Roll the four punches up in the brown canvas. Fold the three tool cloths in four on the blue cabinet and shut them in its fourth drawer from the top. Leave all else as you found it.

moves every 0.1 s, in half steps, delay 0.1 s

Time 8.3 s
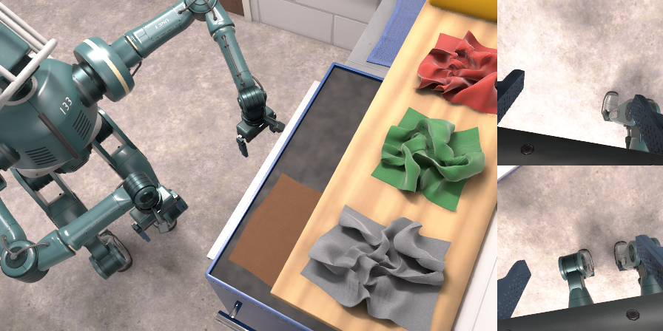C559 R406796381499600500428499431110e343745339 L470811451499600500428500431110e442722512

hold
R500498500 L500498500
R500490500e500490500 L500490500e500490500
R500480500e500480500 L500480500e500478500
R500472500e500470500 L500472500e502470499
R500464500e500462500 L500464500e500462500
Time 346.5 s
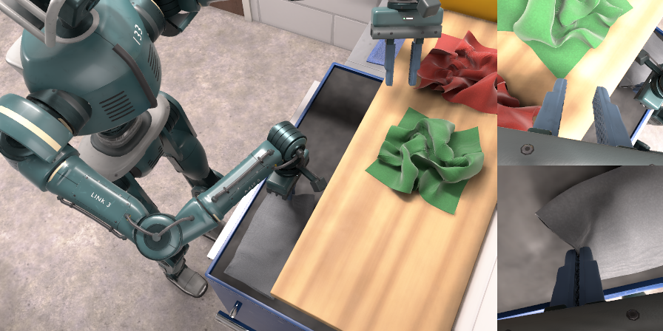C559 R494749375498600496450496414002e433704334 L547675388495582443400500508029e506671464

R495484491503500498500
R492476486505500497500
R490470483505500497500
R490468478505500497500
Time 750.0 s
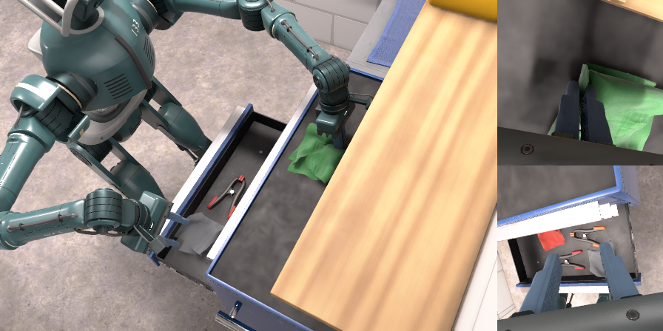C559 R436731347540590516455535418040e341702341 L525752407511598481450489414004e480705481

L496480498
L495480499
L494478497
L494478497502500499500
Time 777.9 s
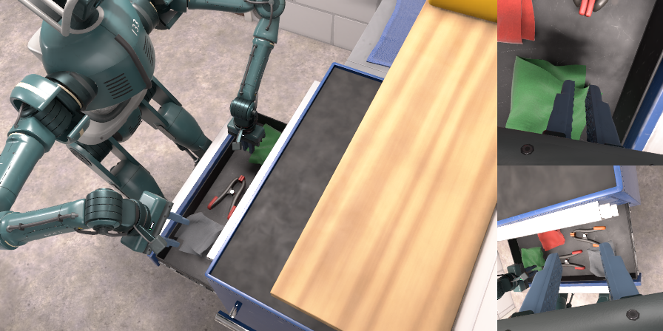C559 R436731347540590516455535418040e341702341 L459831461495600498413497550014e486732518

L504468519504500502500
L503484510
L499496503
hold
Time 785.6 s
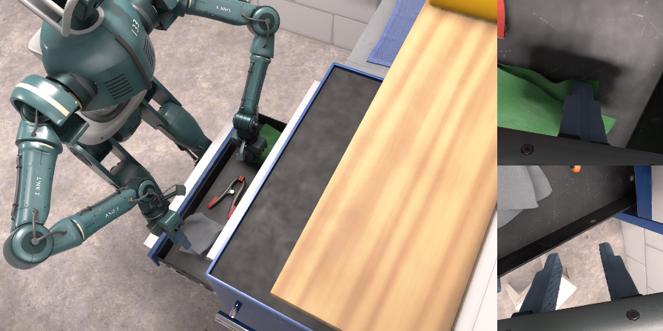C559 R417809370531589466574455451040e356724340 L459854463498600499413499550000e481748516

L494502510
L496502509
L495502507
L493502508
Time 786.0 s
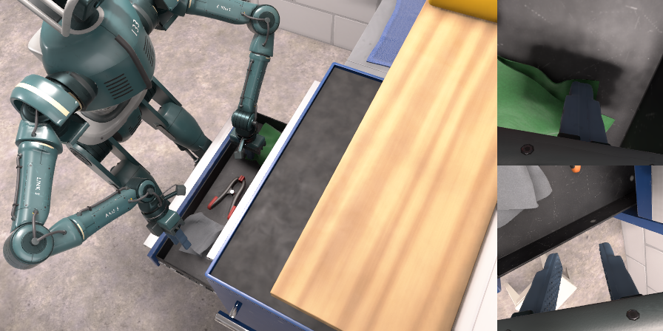C559 R417809370531589466574455451040e356724340 L458854465498600499413499550000e481748517

L494502510
L496502509
L495502507
L497502506
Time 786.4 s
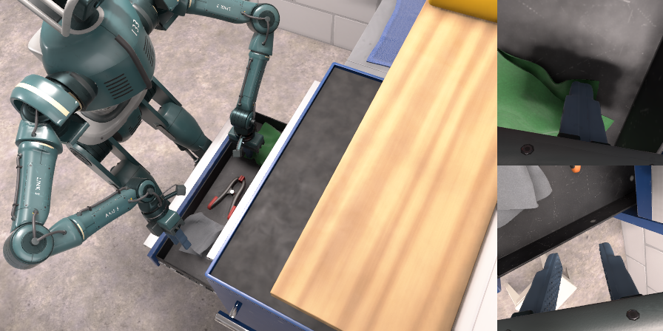C559 R417809370531589466574455451040e356724340 L457853467498600499413499550000e481748518

hold
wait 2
L502502499
L504502495501502502500
L507502492
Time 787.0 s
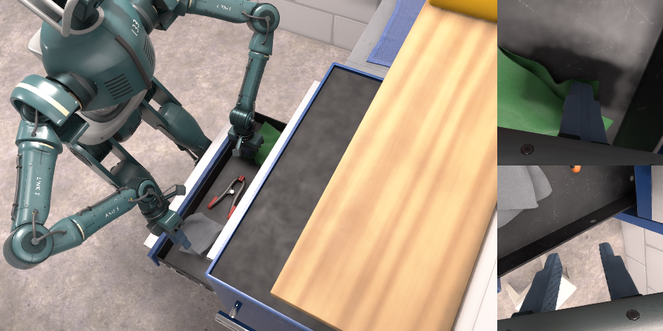C559 R417809370531589466574455451040e356724340 L457854467498600499413498550000e481748518

L507500489
L507500489
L507502489
L507500489
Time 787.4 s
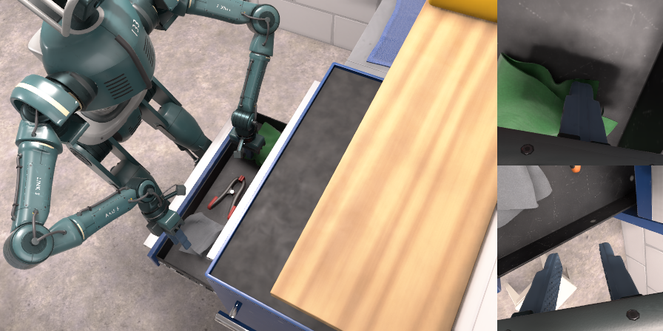C559 R417809370531589466574455451040e356724340 L458854465497600500414498551000e481748517

L507500489
L507502492
L507502492
L506502490
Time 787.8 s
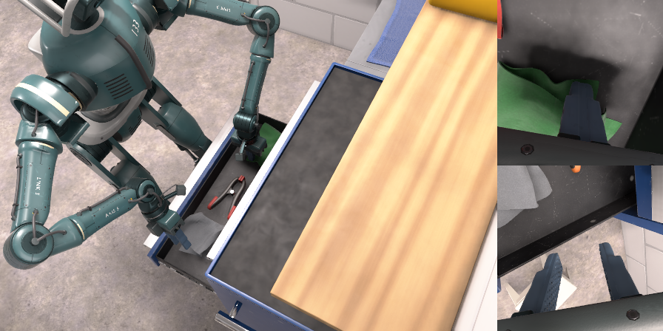C559 R417809370531589466574455451040e356724340 L459854463497600500414498551000e481748515

L506502490
L506500490
L506502490
L505502493
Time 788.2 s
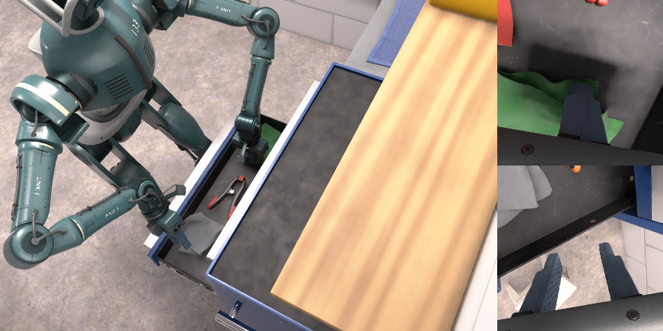C559 R417809370531589466574455451040e356724340 L461854461497600500414498550000e480748513

hold
hold
hold
L500494500500500500510
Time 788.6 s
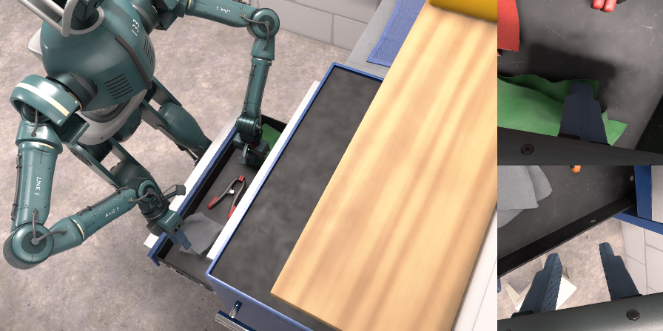C559 R417809370531589466574455451040e356724340 L461854460497600499414498551000e480748513

L500486500500500500511
L501478497
L499474498499504498510
L498470501499514498500
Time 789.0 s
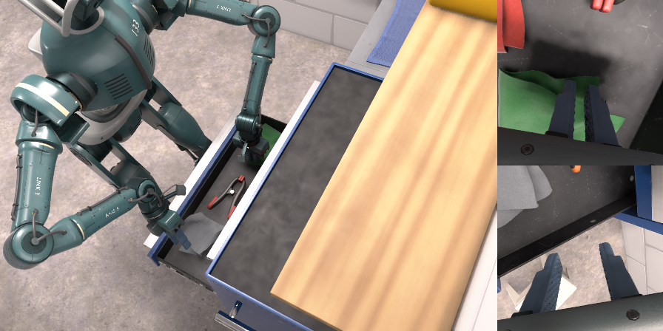C559 R417809370531589466574455451040e356724340 L461848460498600499415499553021e482745514

L500468507502524499510
L497466511502530499500
L496466514501532497510
L496470514501530497500
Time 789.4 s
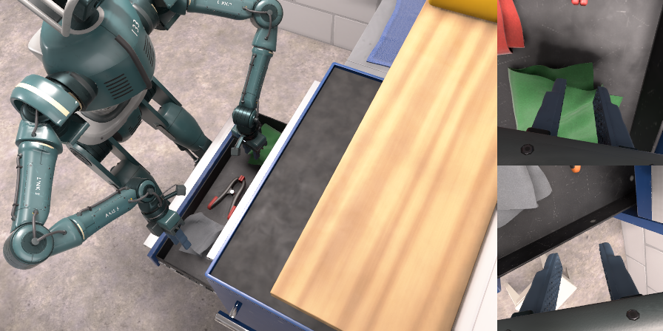C559 R417809370531589466574455451040e356724340 L461842462499600500427500569038e484739516

L496472514500530500510
L496476514500532500500
L497480511502530499509e502490515
L498484508502530499500e501494513
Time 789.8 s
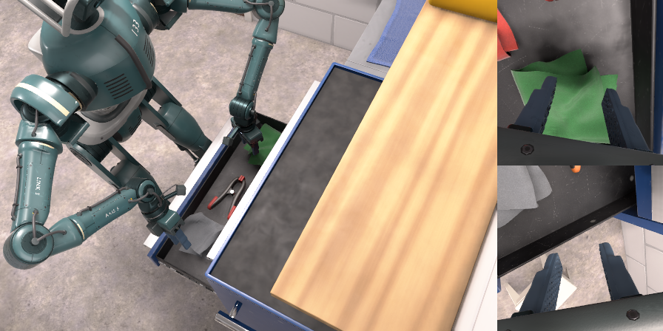C559 R417809370531589466574455451040e356724340 L460836465500600500445500584057e485735519

L500486507500530500509
L500488507500530500500
L500490507500530500505e502492508
L500494507500524500500e501496509
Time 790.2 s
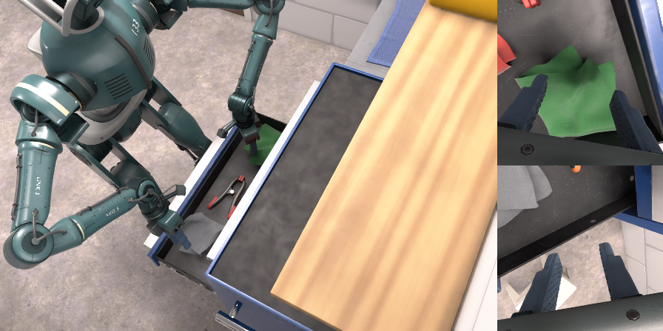C559 R417809370531589466574455451040e356724340 L460833466500600500467500594070e486733521

L500496504500516500500
L500498500500508500500
hold
hold
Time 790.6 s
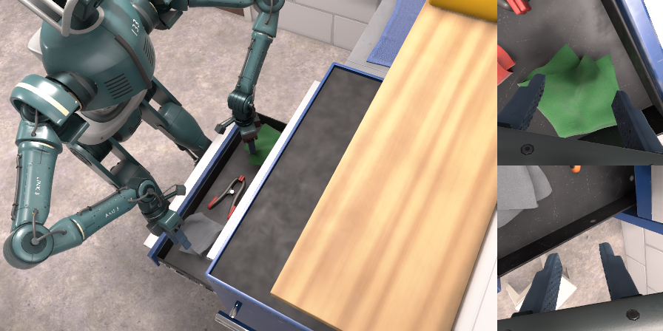C559 R417809370531589466574455451040e356724340 L460833467500600500474500597070e486732521

hold
L498512501500500500497
L497524502500500500493
L496536505500498500500
L494544506500496500489
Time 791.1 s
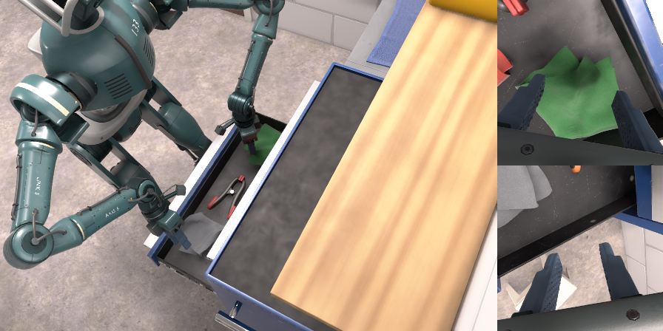C559 R417809370531589466574455451040e356724340 L459836467500600500474500596070e485736520

L493542504500496500500
L495538503500496500500
L497534502
L498530501e489526502
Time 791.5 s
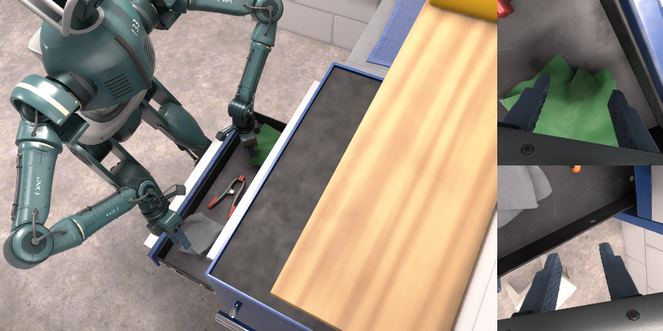C559 R417809370531589466574455451040e356724340 L458846468500600500471500596059e483741519

L498526501e488528507
L498522504e490524506
L499516503e494514501
L501510502e496508500
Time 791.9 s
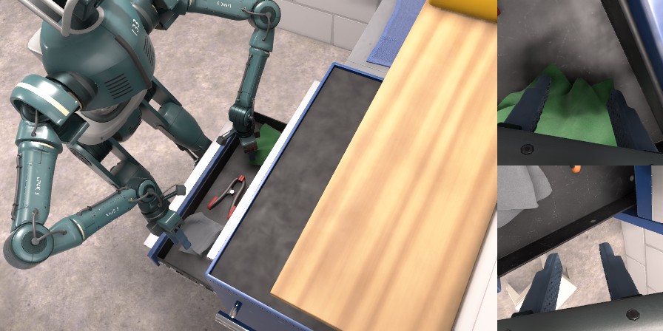C559 R417809370531589466574455451040e356724340 L457851468500600500471500596059e481746520

L500504500
hold
hold
L500502500
hold
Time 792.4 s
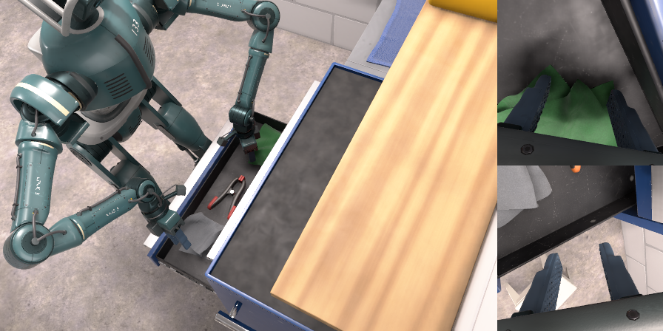C559 R417809370531589466574455451040e356724340 L458852468500600500471500596059e481747520

L500504500
L499506498
L499508498
L499508498501498502500
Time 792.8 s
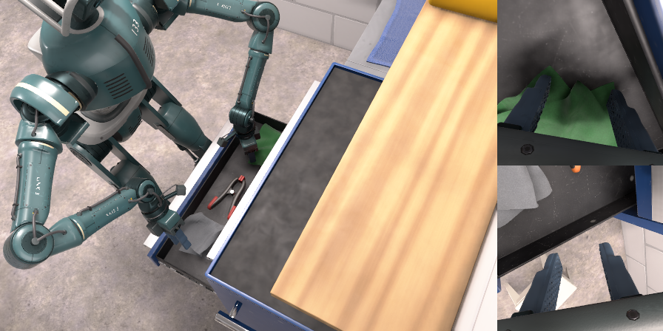C559 R417809370531589466574455451040e356724340 L457853468500600500471500596059e480748519

L500508500
L500500500500500500500
hold
hold
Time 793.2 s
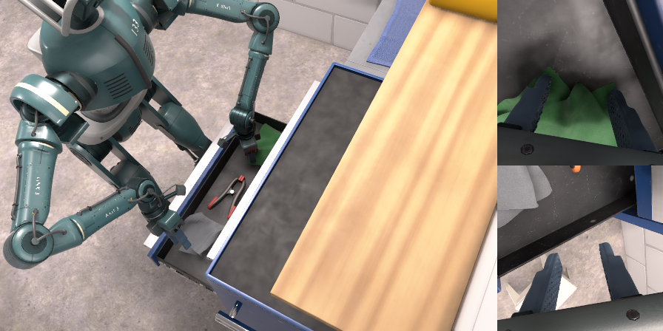C559 R417809370531589466574455451040e356724340 L457853468500600501470499595059e480748519

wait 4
L500504500
hold
L500506500
hold
hold
L500506500497500499493
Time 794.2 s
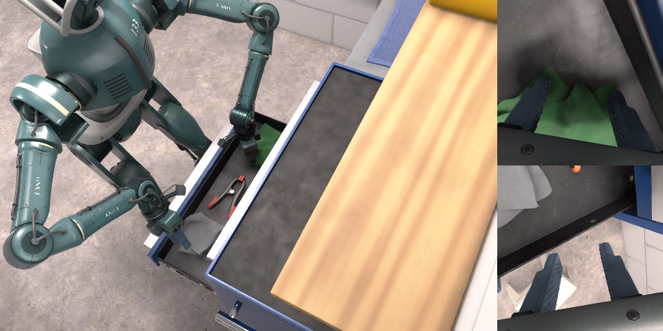C559 R417809370531589466574455451040e356724340 L457853468500600501470499595059e480748519

hold
hold
hold
L500504500500500500497
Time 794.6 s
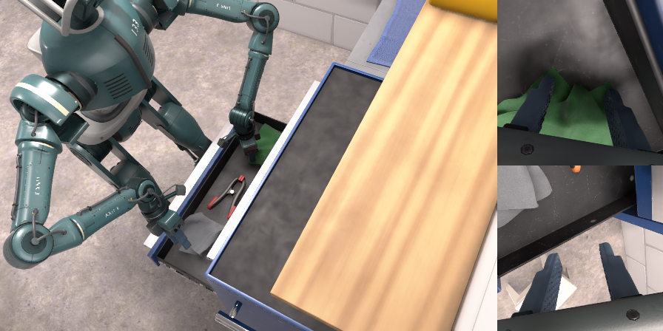C559 R417809370531589466574455451040e356724340 L457853468500600500470500595053e480748519

hold
L502506499
hold
L500506500497500499494
hold
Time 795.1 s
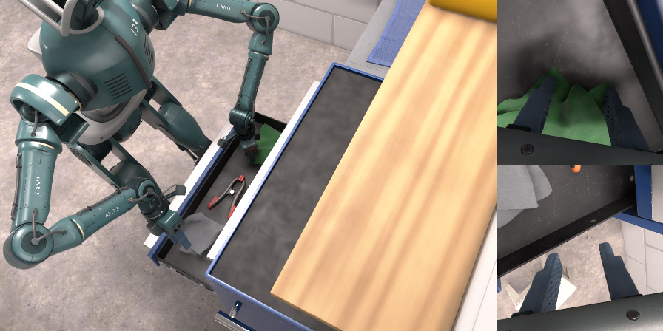C559 R417809370531589466574455451040e356724340 L458853468500600501470499595046e480748519

L500506500
hold
L500506500500500500497
hold
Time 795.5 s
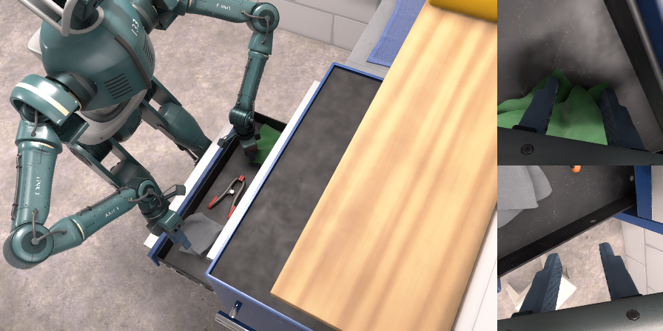C559 R417809370531589466574455451040e356724340 L457853468500600501470499595041e480748519

hold
hold
L500504500498502501494
hold
L500506500
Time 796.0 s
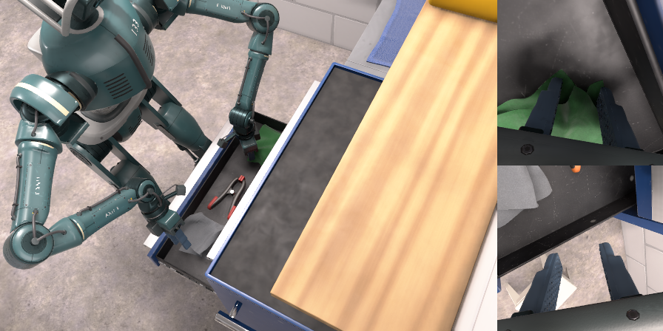C559 R417809370531589466574455451040e356724340 L457853468500600501471499596036e480748519

hold
L502506499499500498496
hold
L500506500498500501500
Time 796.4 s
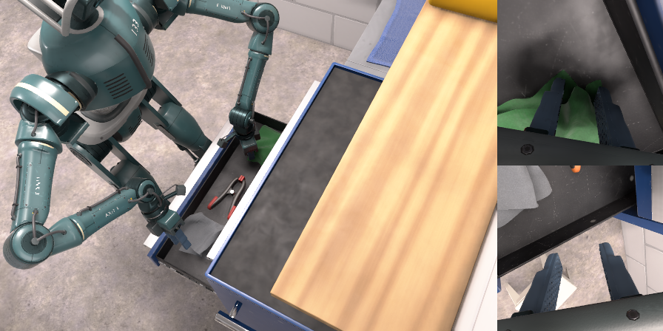C559 R417809370531589466574455451040e356724340 L458853468501600501470500596032e480748519

hold
L500506500498500501495
hold
hold
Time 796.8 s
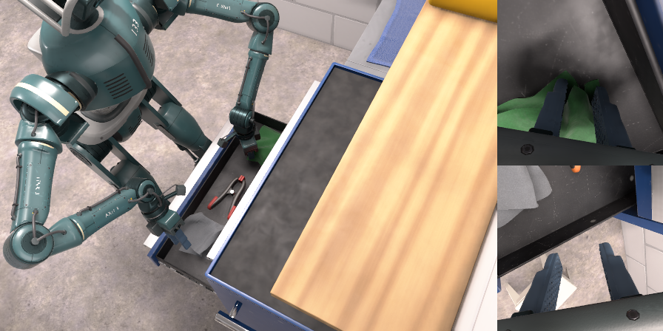C559 R417809370531589466574455451040e356724340 L457853468500600500470500596027e480748519

hold
L500506500499500498496
hold
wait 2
L500506500498500501495
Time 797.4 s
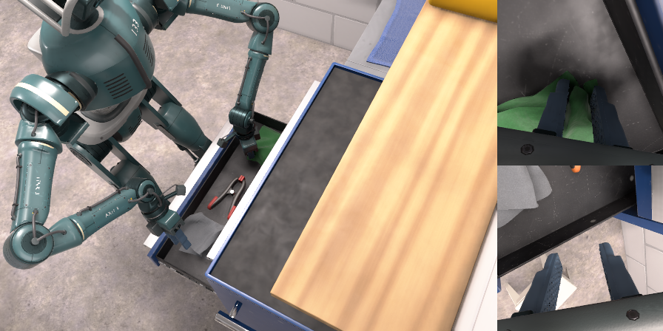C559 R417809370531589466574455451040e356724340 L458853468501600500470500595024e480748519

hold
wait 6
L499502498
L499496498
L499490498
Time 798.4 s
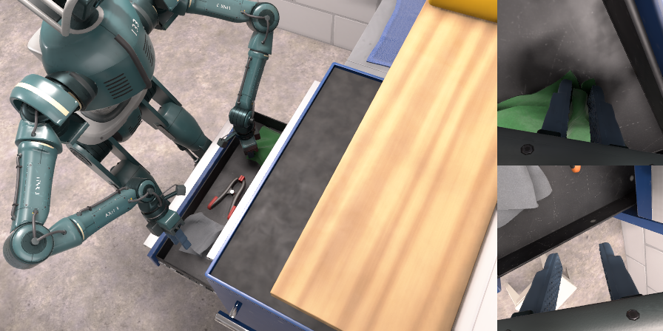C559 R417809370531589466574455451040e356724340 L457853468500600500470500595019e480748519

L499484498500500500503
L499478498
L499474498500500500503
L497470499
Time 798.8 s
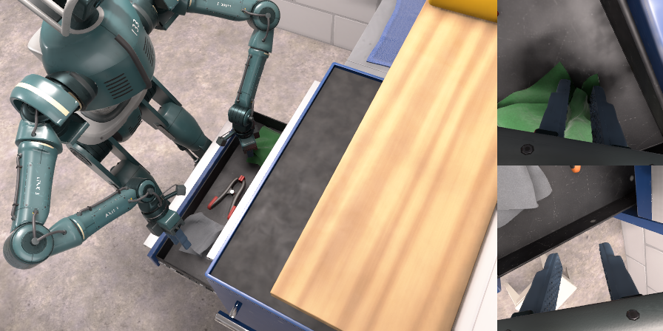C559 R417809370531589466574455451040e356724340 L457849468500600500470500595024e481745521

L497466499
L501462502500496500500
L507460505500492500503
L516456507500490500500
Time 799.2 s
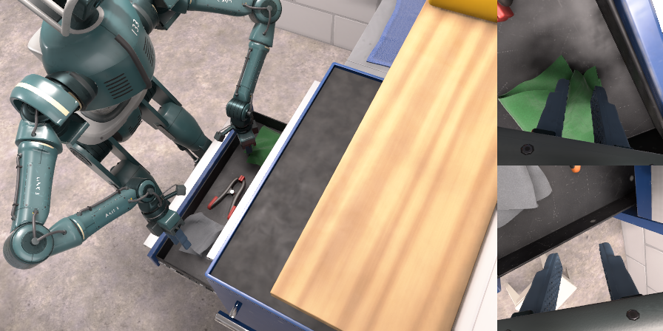C559 R417809370531589466574455451040e356724340 L457841468500600500468500595027e483741524

L522452510501490502500
L529448513501490502500
L532448516500490500503
L530456515500492500500
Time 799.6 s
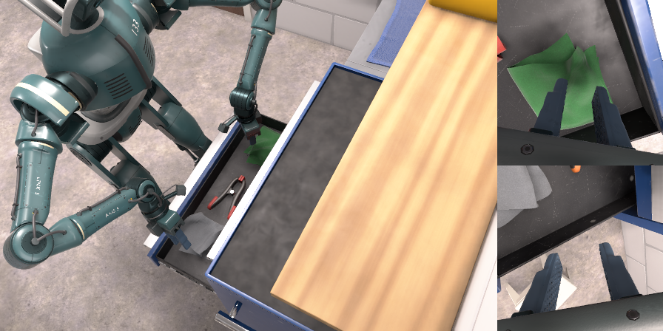C559 R417809370531589466574455451040e356724340 L463830471500600500461500592030e484733531

L522468510500494500500e503472517
L512484505
hold
L500500500
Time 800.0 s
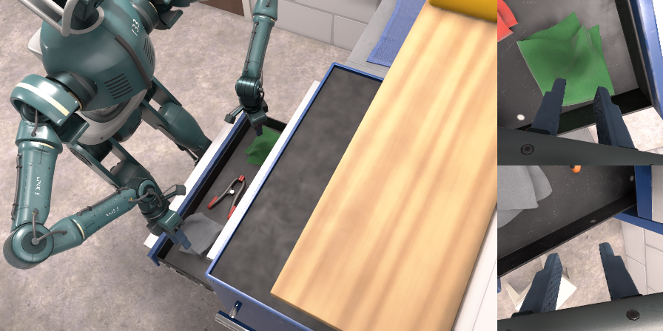C559 R417809370531589466574455451040e356724340 L467824473500600500458500591030e485729534

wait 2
R498504501505504501500 L496504498500502500500
R496508505511508503500 L493510495500502500503
R495512507516512504500 L489516493500504500500
R492516509522516506503 L485518490500506500500
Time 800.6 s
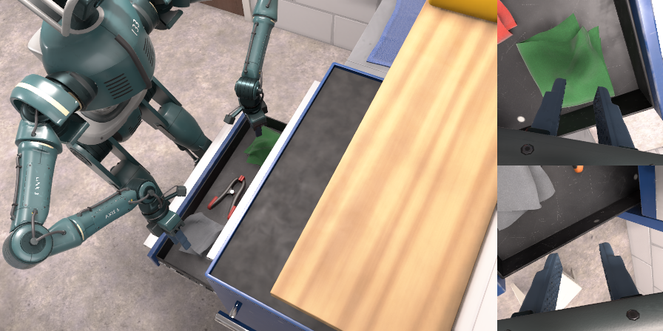C559 R417810371529591470573459445040e355724340 L466826472500600500459500591033e485730532

R490520511525516506500 L484520488
R491520512525516506500 L484522488500504500503
R492520514525518506500 L485522490500506500500
R492522514526518508500 L488522491500506500500
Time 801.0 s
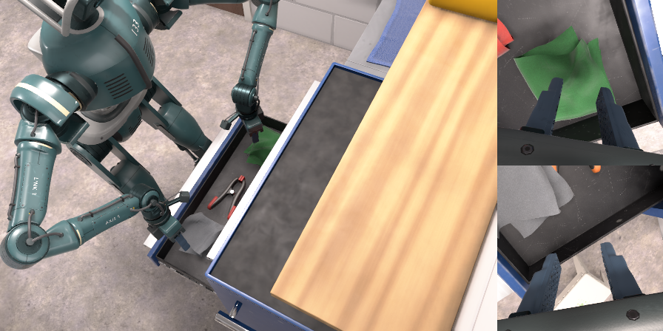C559 R415814373521596484567474430043e353724340 L462830469500600500462500593036e485734528

R492524514525516506500 L489524493500506500500
R493524516525516506500 L490524494500504500504
R492522518523516508500 L490524494500504500500
R492522518520516507500 L493524495500504500500
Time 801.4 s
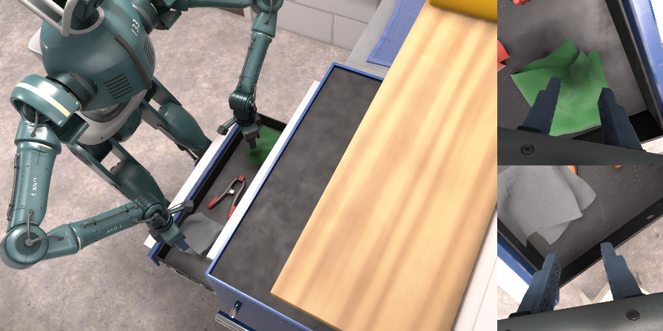C559 R413819377514599500557492419043e353725340 L460835468500600500466500594040e484738524

R491526517511518507500 L495526496
R493528516501518509500 L494526497500502500500
R496528516496518509500 L496526498
R498530520496518509503 L496528498
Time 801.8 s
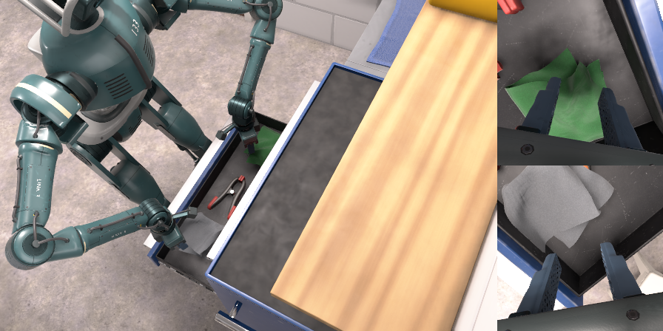C559 R412826381508600504544500410043e357729341 L458842467500600500468500595040e483742522

R496532521496518509500 L496530498
R495532524495516507500e538524510 L499528498
R496528521497514506500 L497522499
R499520514499510505500 L499516498
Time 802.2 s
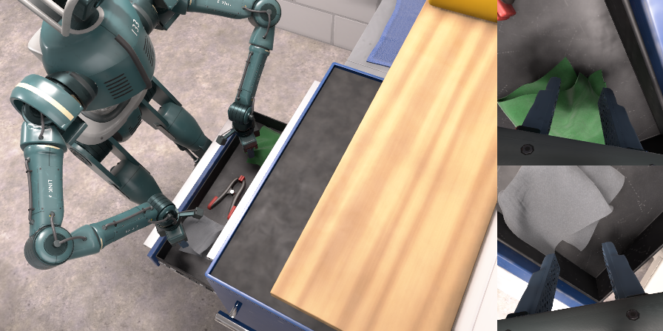C559 R411832385502600501534500406046e365735343 L458848466500600500468500595040e481745520

R500510507 L500508500
hold
L500500500
hold
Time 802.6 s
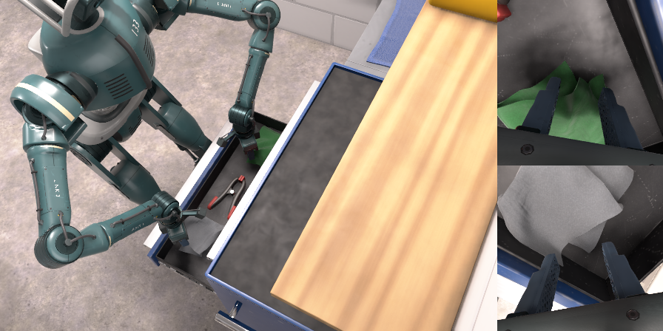C559 R411834387500600500531500405046e366736343 L457849466500600500468500595040e481746520

L500502500
L500506500
L500512500
L498514501
L497514499
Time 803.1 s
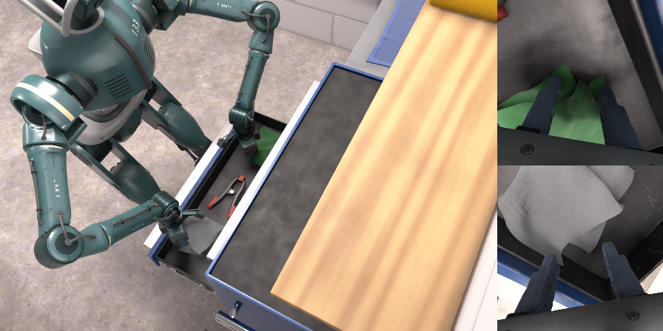C559 R411834387500600500531500405046e366736343 L457852466500600500468500595040e481747519

L499508498500498500500
L500502500
hold
hold
